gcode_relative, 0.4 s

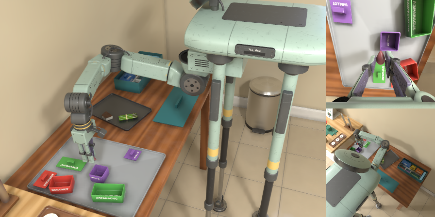R 511 411 88, 1 0 -100, -8 100 0, 24. Base. Camera -110 1132 961, 32 -74 -60, -93 -36 -5

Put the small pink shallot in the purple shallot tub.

G91 G1 X-33.6 Y20.3 Z-7.3 A0.0 B0.0 C-0.9 S20.9
